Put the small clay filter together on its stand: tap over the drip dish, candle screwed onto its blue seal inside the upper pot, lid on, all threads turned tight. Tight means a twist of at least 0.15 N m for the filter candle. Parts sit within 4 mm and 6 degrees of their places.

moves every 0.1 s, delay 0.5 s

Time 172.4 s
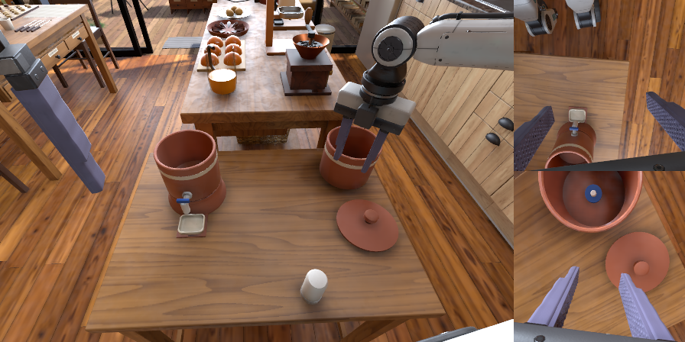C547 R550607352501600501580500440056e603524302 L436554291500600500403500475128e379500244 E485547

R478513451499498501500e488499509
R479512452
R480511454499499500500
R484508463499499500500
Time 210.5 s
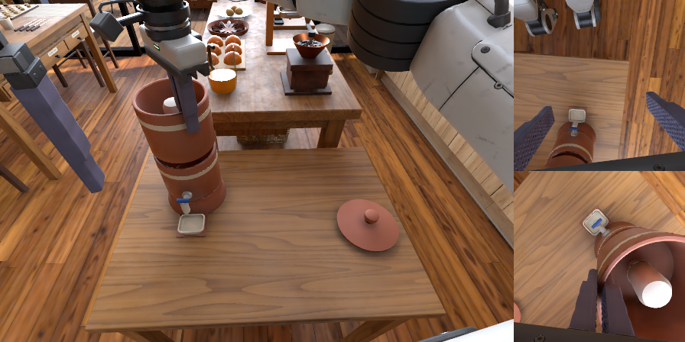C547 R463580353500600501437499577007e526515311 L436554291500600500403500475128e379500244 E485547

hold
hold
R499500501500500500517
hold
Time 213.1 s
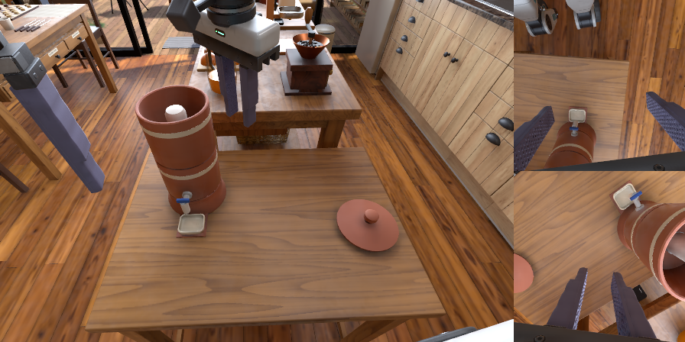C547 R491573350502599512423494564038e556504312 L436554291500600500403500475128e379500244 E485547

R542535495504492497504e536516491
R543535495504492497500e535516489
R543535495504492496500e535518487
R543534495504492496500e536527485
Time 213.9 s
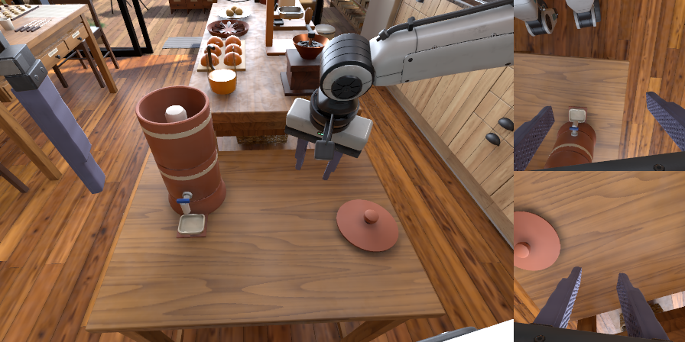C547 R526603346504597526410493543050e591514307 L436554291500600500403500475128e379500244 E485547

R545522495504493496500e532523462
R538515496504495497500
R528509496503496497500
R515504498
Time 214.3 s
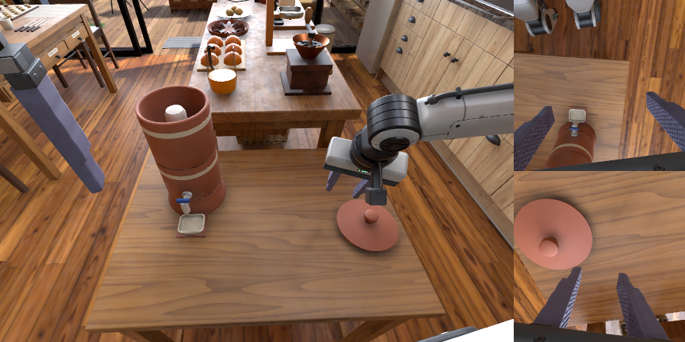C547 R548619343506594533405496530050e608527298 L436554291500600500403500475128e379500244 E485547

hold
R500500500500500500500
R500500500
hold
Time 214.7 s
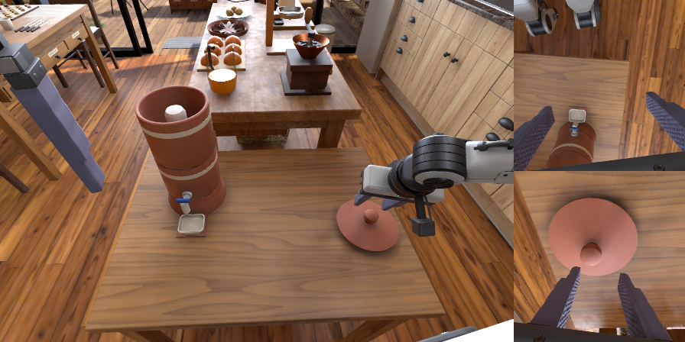C547 R566627340507592539402499520053e622538282 L436554291500600500403500475128e379500244 E485547

hold
R500507500
R500516500
R500522499
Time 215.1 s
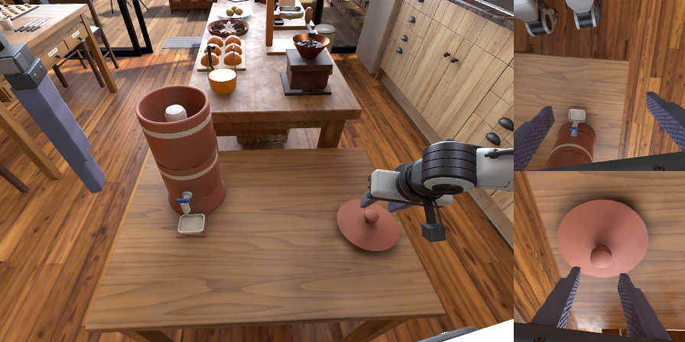C547 R568628340507591540402500519053e624538278 L436554291500600500403500475128e379500244 E485547

R499523499
R500519500
R500513500500500500460
R500507500500500500460
R500503500500500500460
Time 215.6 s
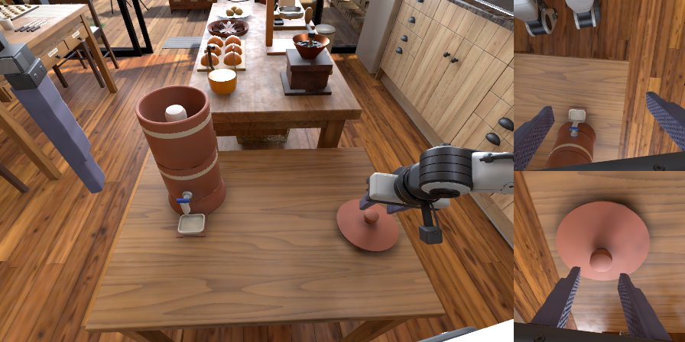C547 R569631340508591540402500519053e623539279 L436554291500600500403500475128e379500244 E485547

hold
R500500500500500500462
hold
hold
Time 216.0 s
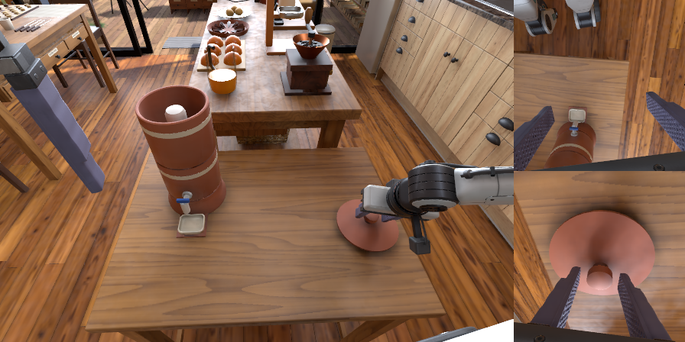C547 R568640340508591540402500519053e621541283 L436554291500600500403500475128e379500244 E485547

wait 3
R499489500
R498476500500499500500
R494460503501497500500
R489451502500496500500
R483448504500496500500
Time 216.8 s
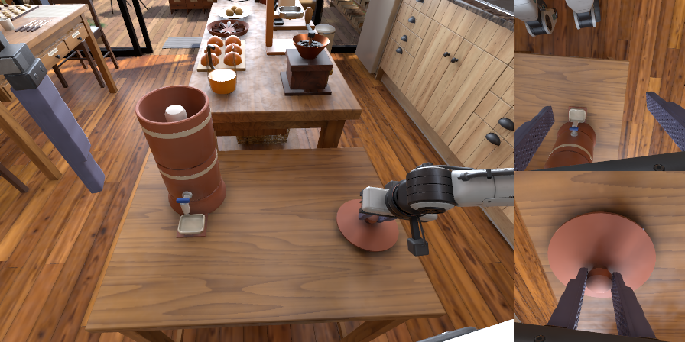C547 R568641340508591540402500519033e621541283 L436554291500600500403500475128e379500244 E485547

R478449506501496500500
R472451508501496500500
R469453508501496500500
R466456508501496500500
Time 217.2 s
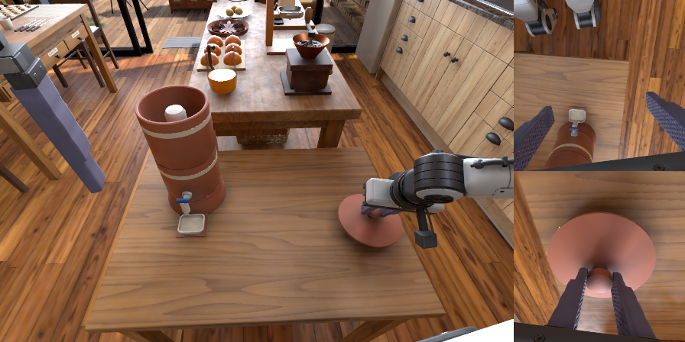C547 R568634339507592539402500518033e623539280 L436554291500600500403500475128e379500244 E485547

R464458509500496500500
R463460510500496500500e476478526
R461462509501496501500e473477524
R459463509501496501500e470477523
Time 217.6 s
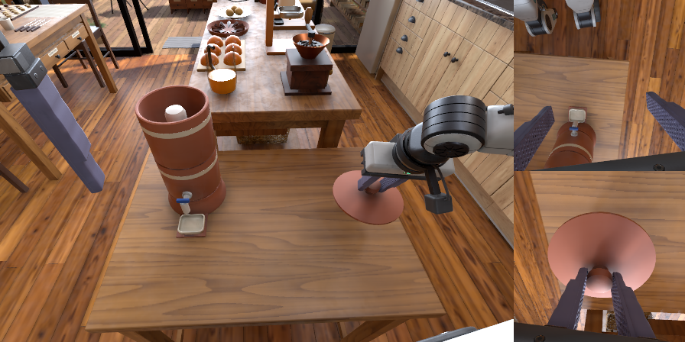C547 R558610342504592539401500511033e621535282 L436554291500600500403500475128e379500244 E485547

R458464510501496500500e465477523
R457466511501496500500e465478520
R456468510501496501500e463479517
R456470510501496501500
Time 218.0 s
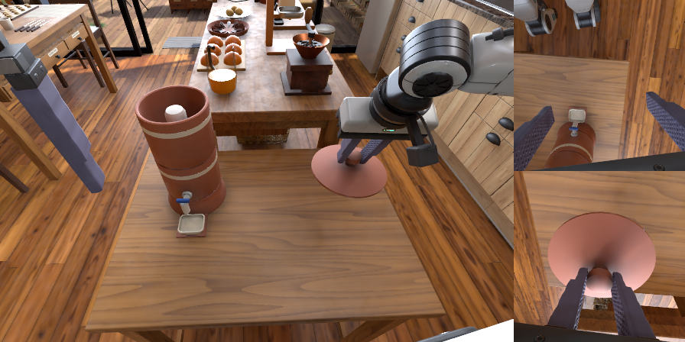C547 R543592346502592539400501505033e612527294 L436554291500600500403500475128e379500244 E485547

R455470511501496500500
R454472511501496500500
R452474511501496501500
R452476511501496501500
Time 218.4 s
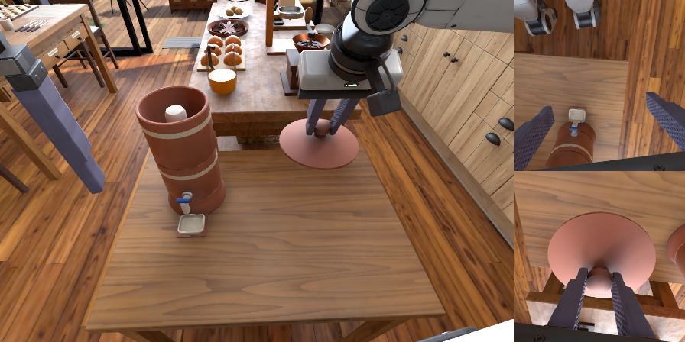C547 R527578350500592539400501499033e597517304 L436554291500600500403500475128e379500244 E485547

R452478511501496500500e453488503
R450480512501496500500e451490500
R449483512501496501500e449494498
R448488512501496501500e447499495
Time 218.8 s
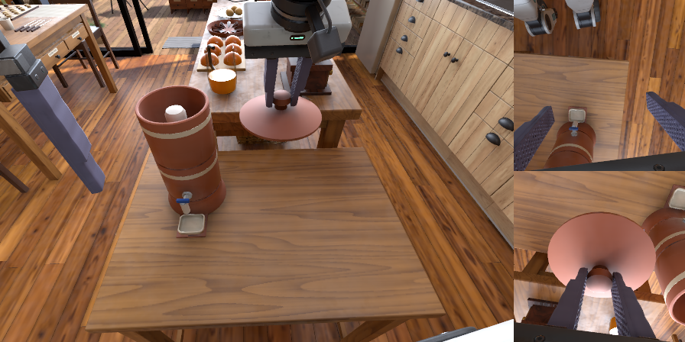C547 R504564356498592539400501493033e578509311 L436554291500600500403500475128e379500244 E485547

R449493513502496500500e445503492
R452504512502496500500e448509491
R457514511501496501500e455515491
R472519509501497501500e472515495
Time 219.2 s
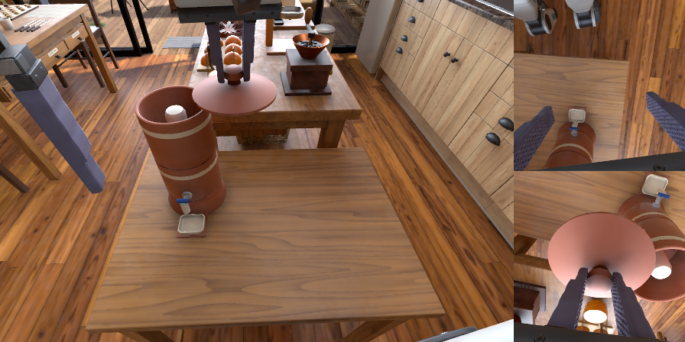C547 R482555361495592539401501487033e556505313 L436554291500600500403500475128e379500244 E485547

R487519505501498500500e491511499
R497511502
hold
hold
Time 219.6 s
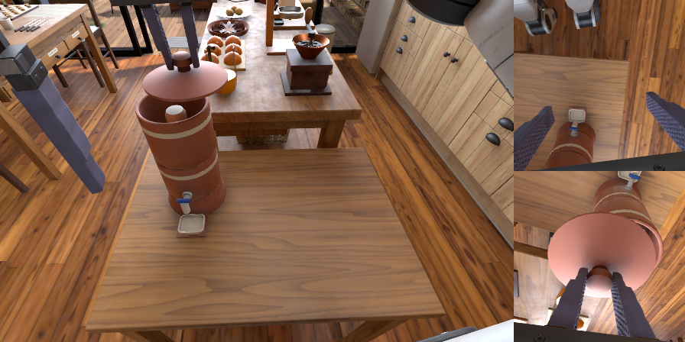C547 R460553366493592539402501480033e532507310 L436554291500600500403500475128e379500244 E485547

hold
hold
hold
R501498500
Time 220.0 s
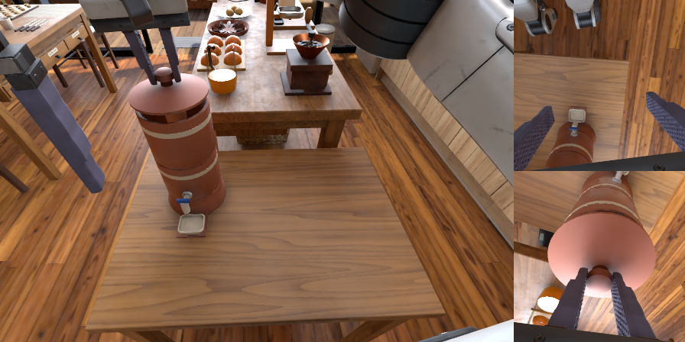C547 R452561368491592539403500477033e524512309 L436554291500600500403500475128e379500244 E485547

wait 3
R499501500501500501500
R499504500
R500507500
R500509499
R500508499
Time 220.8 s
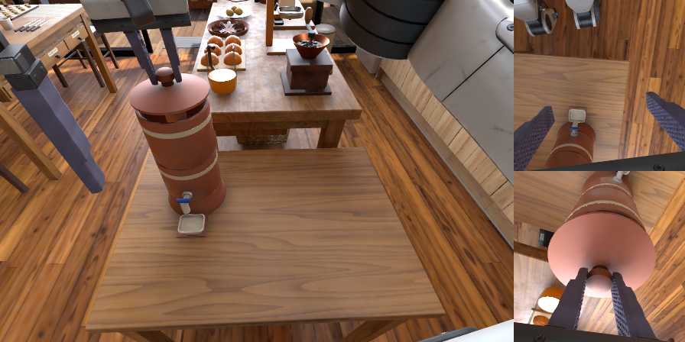C547 R452561368491592539403500477033e524512309 L436554291500600500403500475128e379500244 E485547

R501505499
hold
hold
R500499500
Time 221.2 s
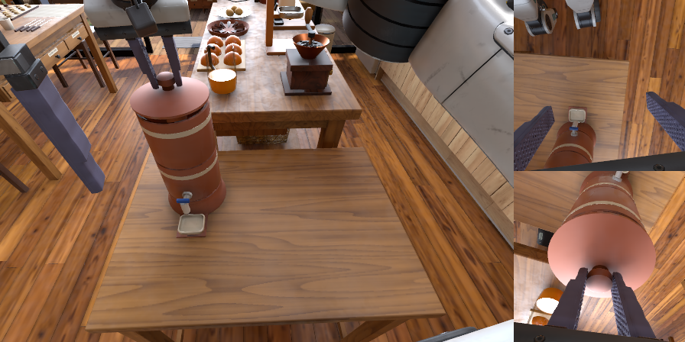C547 R452564369491591540403500477033e525513310 L436554291500600500403500475128e379500244 E485547

hold
hold
R500499499
R500500499500500500513
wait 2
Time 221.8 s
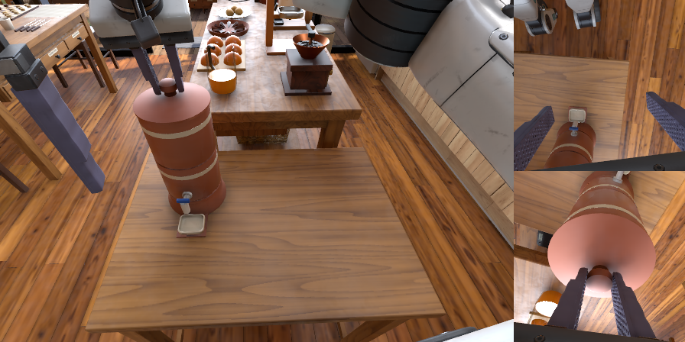C547 R452567369491591540403500477033e526514311 L436554291500600500403500475128e379500244 E485547

hold
hold
hold
hold
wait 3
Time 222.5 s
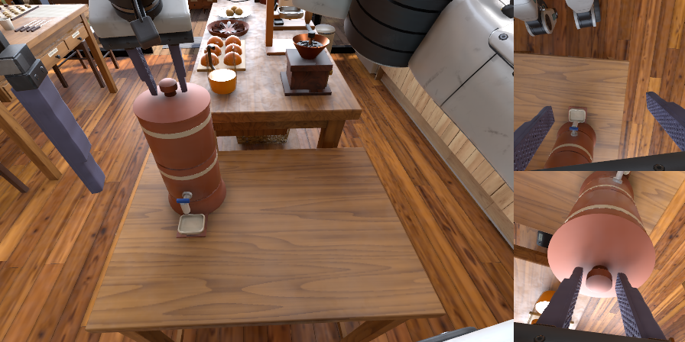C547 R452567368491591540403500477046e526514311 L436554291500600500403500475128e379500244 E485547

R499501500
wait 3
R500490500
R501478499500500500509
R505467494
R510461488500500500524
R518464481e521476498
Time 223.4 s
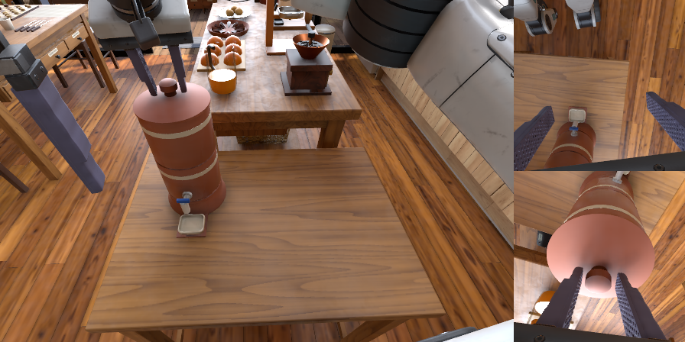C547 R452567368491591540403500477046e526514311 L436554291500600500403500475128e379500244 E485547

R522473475e529477500
R521486478
R515498483
R508503491
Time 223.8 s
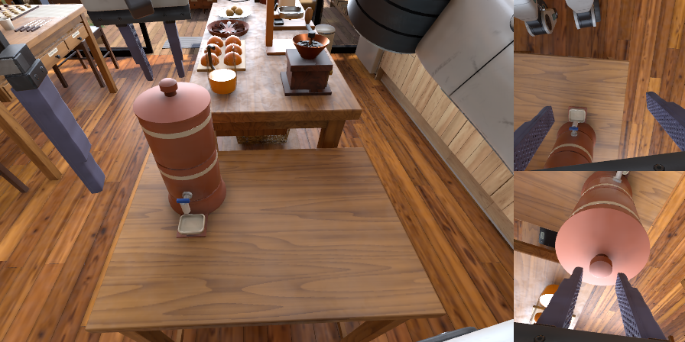C547 R452558367491591540403500477046e526511309 L436554291500600500403500475128e379500244 E485547

hold
hold
hold
hold
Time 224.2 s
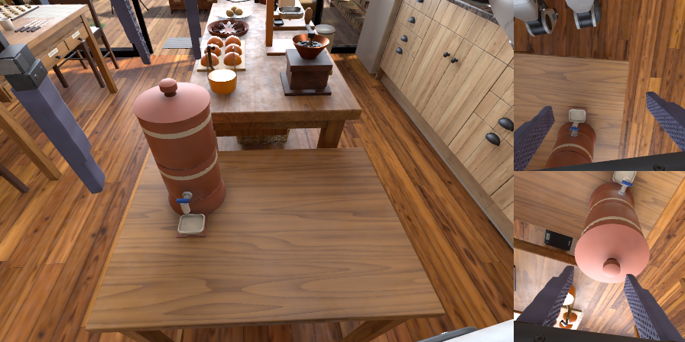C546 R461546358490591540403500477070e537502309 L436554291500600500403500475128e378500244 E485547

hold
hold
hold
hold
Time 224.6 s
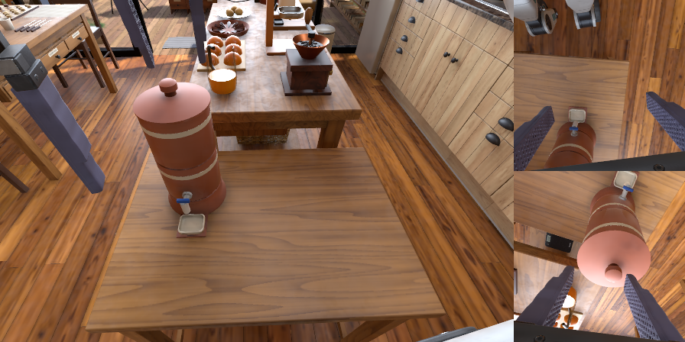C547 R463547356491591540403500477070e540502310 L436554291500600500403500475128e379500244 E485547

hold
hold
hold
hold
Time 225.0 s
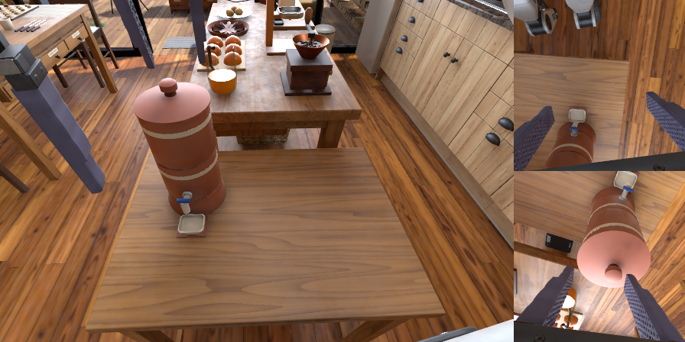C547 R463547356491591540403500477070e540502310 L436554291500600500403500475128e379500244 E485547

hold
hold
hold
hold
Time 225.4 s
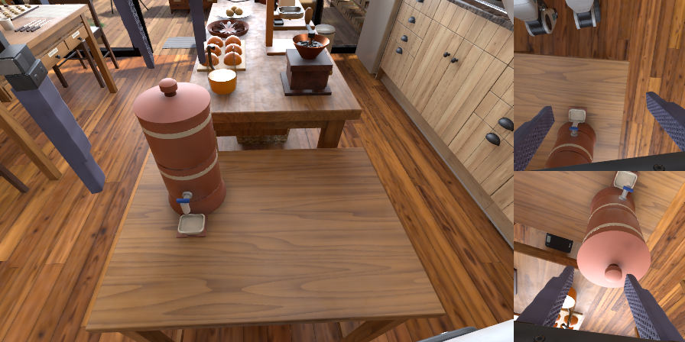C547 R463547356491591540403500477070e539502310 L436554291500600500403500475128e379500244 E485547

done
